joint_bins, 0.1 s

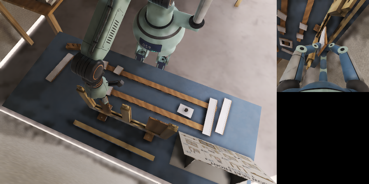R joints 7 31 85 0 58 -6, 548 -64 324, 0 -1 -100, 100 -1 0, 5, tips 0 -13 147, 6 6 144, -6 6 144. Torso joints 301. Base. Camera 742 167 1026, -36 -12 -92, -38 92 3

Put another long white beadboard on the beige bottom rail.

129 119 131 128 134 127 0 128 128 128 127 129 128 129 128 128 128 128 128 128
